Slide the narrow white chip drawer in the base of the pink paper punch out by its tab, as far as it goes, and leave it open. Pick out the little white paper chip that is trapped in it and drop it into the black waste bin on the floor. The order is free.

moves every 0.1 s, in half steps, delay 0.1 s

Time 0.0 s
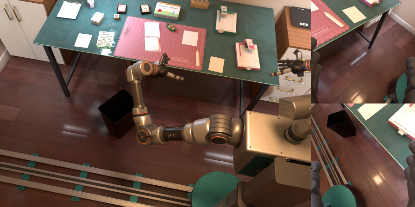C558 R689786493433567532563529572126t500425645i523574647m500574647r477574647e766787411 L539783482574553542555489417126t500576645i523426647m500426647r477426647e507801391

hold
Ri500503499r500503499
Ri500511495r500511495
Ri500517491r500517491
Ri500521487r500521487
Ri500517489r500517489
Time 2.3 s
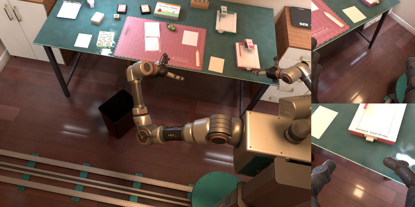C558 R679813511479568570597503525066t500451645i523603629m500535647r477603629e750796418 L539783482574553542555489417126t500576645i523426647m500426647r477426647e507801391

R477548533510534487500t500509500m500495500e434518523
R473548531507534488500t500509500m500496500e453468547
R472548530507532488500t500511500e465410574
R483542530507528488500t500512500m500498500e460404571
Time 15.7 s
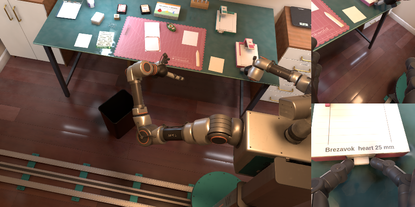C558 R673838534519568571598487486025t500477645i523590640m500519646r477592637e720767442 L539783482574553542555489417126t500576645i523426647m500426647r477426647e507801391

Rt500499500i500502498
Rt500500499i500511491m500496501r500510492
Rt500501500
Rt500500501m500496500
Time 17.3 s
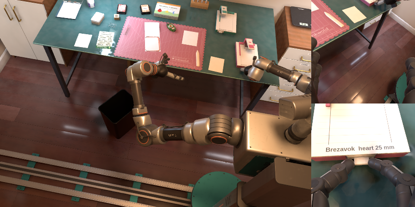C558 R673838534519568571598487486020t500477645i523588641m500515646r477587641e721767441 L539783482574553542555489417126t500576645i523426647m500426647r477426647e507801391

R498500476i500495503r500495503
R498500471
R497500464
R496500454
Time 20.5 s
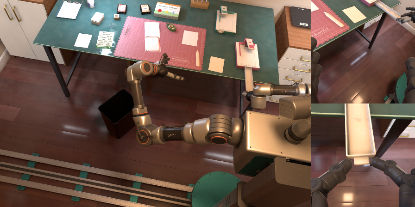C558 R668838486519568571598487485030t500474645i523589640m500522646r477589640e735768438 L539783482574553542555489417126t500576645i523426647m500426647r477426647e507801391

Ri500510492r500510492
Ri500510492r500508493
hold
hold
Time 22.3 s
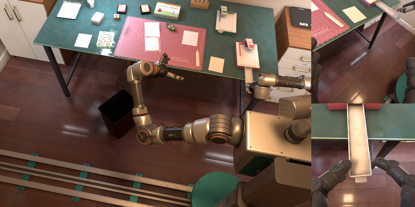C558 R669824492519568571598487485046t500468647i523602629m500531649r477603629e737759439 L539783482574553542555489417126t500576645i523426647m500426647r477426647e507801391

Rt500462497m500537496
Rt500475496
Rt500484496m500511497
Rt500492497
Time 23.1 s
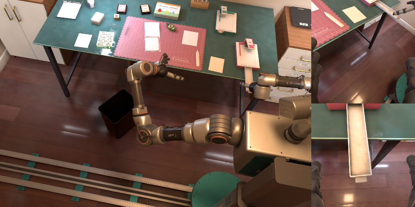C558 R669824492521569569598489482125t500428646i523602629m500570647r477603629e736760440 L539783482574553542555489417126t500576645i523426647m500426647r477426647e507801391

R498492515491530516500t500510499m500490499
R501492514491530516500t500508500m500489500
R501494514491530516500t500506500m500489500
R501494514491530516500t500506500m500488500
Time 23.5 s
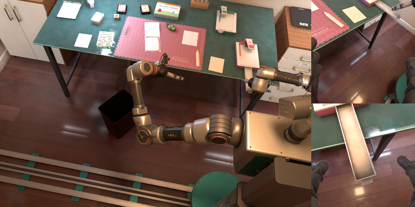C558 R669822495527576559592499460099t500440645i523602629m500556647r477603629e732762440 L539783482574553542555489417126t500576645i523426647m500426647r477426647e507801391

R501494514491528516500t500506499m500489498
R501496514491528516500t500507500m500489494
R501498514491530516500t500508500m500488488
R501498514491530516500t500509500m500487486
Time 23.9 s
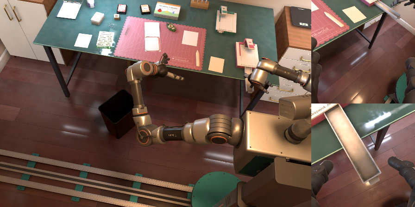C558 R669821498529584547580505440078t500446645i523602629m500541643r477603629e729764441 L539783482574553542555489417126t500576645i523426647m500426647r477426647e507801391

R501500514491530516500t500509497m500489490
R501500514493528517500t500509494m500490495
R501502514493528517500t500509490m500490498
R503504515491530516500t500510488m500489499
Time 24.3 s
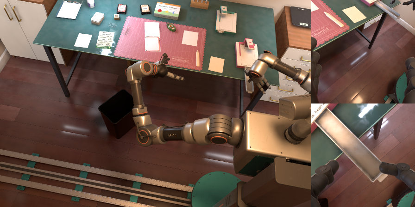C558 R670821501528590534563510423053t500457642i523602629m500527631r477603629e726766441 L539783482574553542555489417126t500576645i523426647m500426647r477426647e507801391

R503506515491530516500t500512488m500494499
R501506514491528516500t500510492m500495500
R501506514491528516500t500508496m500496500
R503508515493530517500t500506499m500497500
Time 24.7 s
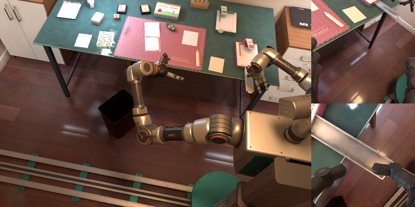C558 R670823504523595521543510410031t500470629i523602629m500519631r477603629e723767441 L539783482574553542555489417126t500576645i523426647m500426647r477426647e507801391

R502510513493530517500t500506501
R502512513491528516500t500507501
R503512515492528514500
R503512515492530514500t500505500
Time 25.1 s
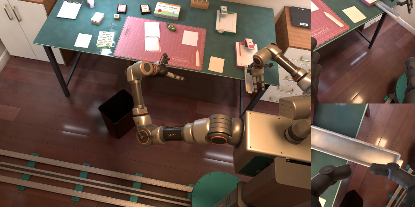C558 R670825507515598511520508402023t500477629i523602629m500517630r477603629e719769441 L539783482574553542555489417126t500576645i523426647m500426647r477426647e507801391

R502512513493530517500t500502500
R504514514493530517500t500501498i500499501m500496498r500499501
R504514514491530516500t500501499i500501500m500499500r500499500
R501512510493522512500t500502499i500500501m500497499
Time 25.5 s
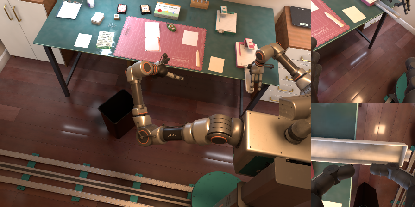C558 R671828510504600502496502400018t500480629i523602629m500515630r477602629e716770441 L539783482574553542555489417126t500576645i523426647m500426647r477426647e507801391

R500506504t500504499i500495504m500495498r500498502
Rt500502501i500499500m500502501r500504496
Rr500504496
Rt500500501i500503497
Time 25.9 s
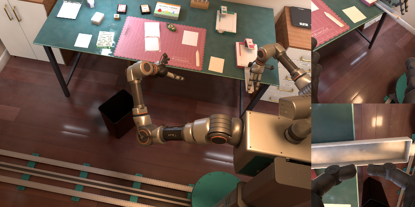C558 R671829511500600500489500401014t500482628i523600631m500514629r477600632e716770441 L539783482574553542555489417126t500576645i523426647m500426647r477426647e507801391

R503508499500498500500i500502499r500503498
R505524496500494500500r500502498
R505534496500492500500r500504496
R502534497500490500500r500502498
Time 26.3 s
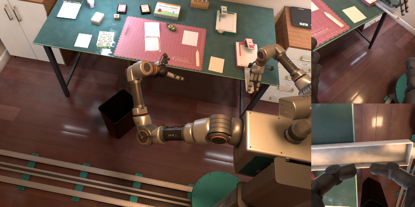C558 R671833510500600500492500400017t500482629i523603629m500517631r477600631e716772441 L539783482574553542555489417126t500576645i523426647m500426647r477426647e507801391

R501530498500492500500
R501526498500494500500
R500520500
R500514500502498501500
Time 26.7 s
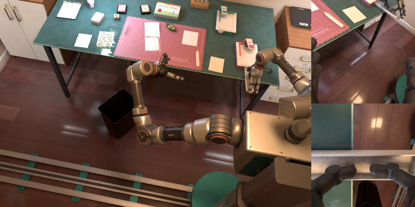C558 R672839510500600499497499400017t500482629i523603629m500517631r477602629e715774440 L539783482574553542555489417126t500576645i523426647m500426647r477426647e507801391

R499510497502496501500
R501506494500492500500
R500502491500488500500
R500500488500486500500
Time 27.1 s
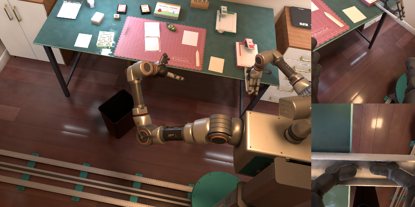C558 R672841509500600500502500400017t500482629i523602629m500517631r477602629e717776439 L539783482574553542555489417126t500576645i523426647m500426647r477426647e507801391

R501500487500490500500
R501500489
R501500494
R500500496
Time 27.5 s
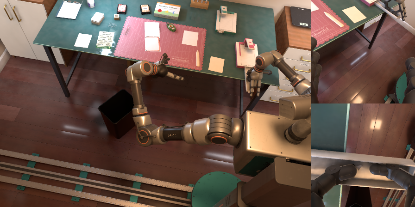C558 R672841507500600500508500400017t500482629i523602629m500516631r477602629e720777439 L539783482574553542555489417126t500576645i523426647m500426647r477426647e507801391

hold
hold
hold
R500502500500498500500
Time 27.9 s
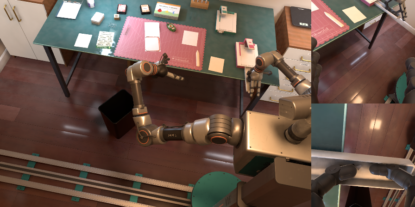C558 R672841506500600500508500400017t500482629i523602629m500516631r477602629e720777438 L539783482574553542555489417126t500576645i523426647m500426647r477426647e507801391

R500504500
R501504498
hold
R501504498
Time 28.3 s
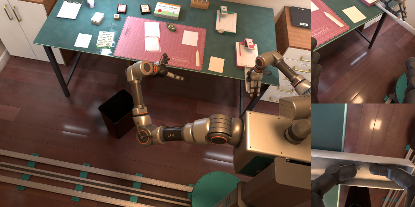C558 R672841506500600500509500400016t500482629i523602629m500516630r477602629e720777438 L539783482574553542555489417126t500576645i523426647m500426647r477426647e507801391

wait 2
Rm500502501
hold
Rt500499501
Rt500504500m500496500
hold
Rt500504500m500495500
Rt500504500m500496500
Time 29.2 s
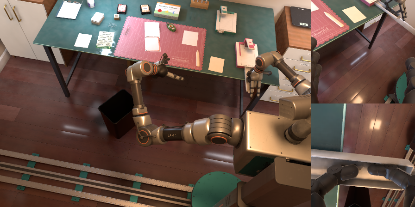C558 R672841506500600500509500400009t500485628i523602629m500512630r477602629e720777438 L539783482574553542555489417126t500576645i523426647m500426647r477426647e507801391

Rm500496501
Rt500503501m500496501
Rt500503501m500496501
Rt500504500m500501500
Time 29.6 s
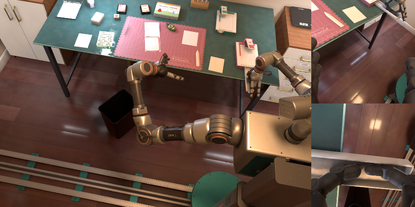C558 R672841506500600500509500400002t500489629i523602629m500509631r477602629e720777438 L539783482574553542555489417126t500576645i523426647m500426647r477426647e507801391

Rt500504500m500501500
Rt500504500
Rt500499500m500499500
Rt500500499i500499501m500496498r500498502
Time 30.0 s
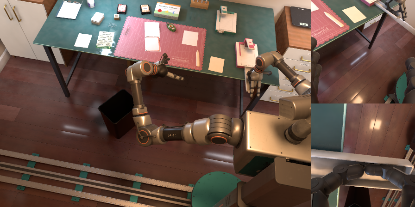C558 R672841506500600500509500400000t500492628i523602629m500509630r477602629e720777438 L539783482574553542555489417126t500576645i523426647m500426647r477426647e507801391

Rt500501499i500495504m500494497r500494505
Rt500502499i500492506m500494497
Rr500494505
Ri500494505r500494505
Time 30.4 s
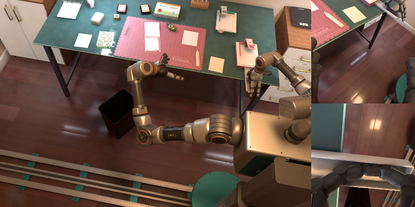C558 R672841506500600500509500400000t500492627i523595635m500506629r477597634e720777438 L539783482574553542555489417126t500576645i523426647m500426647r477426647e507801391

Ri500493504r500493505
Ri500493504r500493505
Ri500493504r500493504
R500500500i500493504r500493504
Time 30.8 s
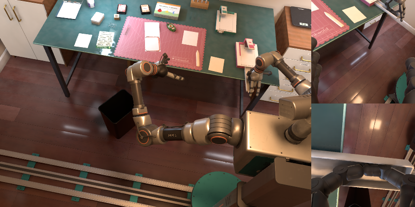C558 R672841506500600500509500400000t500492627i523588640m500506629r477589639e720777438 L539783482574553542555489417126t500576645i523426647m500426647r477426647e507801391

R500498500t500500501m500499500r500495503
R500496500i500498501r500498501
R500494500i500503498r500501499
R500492500i500505497m500498499r500503498
